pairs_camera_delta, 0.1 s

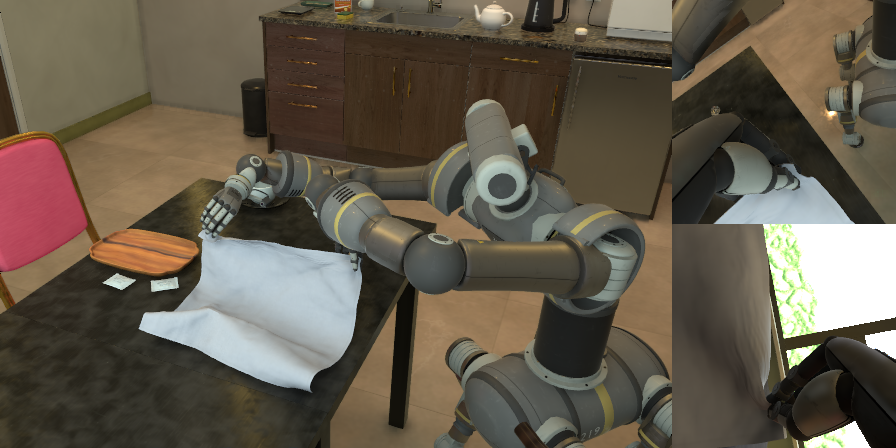R -283 19 1451, -58 81 -7, 19 5 -98, 0, tips 12 35 103, 18 41 105, 2 39 106, -11 38 102, -23 40 92. L 40 89 1331, 8 97 23, -38 24 -89, 0, tips 13 -40 105, 19 -47 107, 3 -41 107, -10 -38 103, -23 -40 92. Camera 865, 1 -88 -48

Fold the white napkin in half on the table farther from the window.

R: position x=+10 y=+15 z=+39 rotation rx=+0.4 ry=-0.9 rz=-1.5 thumb thumb_x=+4 thumb_y=+25 thumb_z=-14 index index_x=-3 index_y=-19 index_z=-10 middle middle_x=+2 middle_y=-10 middle_z=-6 ring ring_x=+0 ring_y=+1 ring_z=-1 little little_x=+0 little_y=+1 little_z=+0 | L: position x=+11 y=+14 z=+39 rotation rx=-1.1 ry=+0.0 rz=+0.1 thumb thumb_x=+4 thumb_y=-34 thumb_z=-20 index index_x=-3 index_y=+23 index_z=-10 middle middle_x=+1 middle_y=+11 middle_z=-6 ring ring_x=+0 ring_y=+0 ring_z=+0 little little_x=+0 little_y=+0 little_z=+0
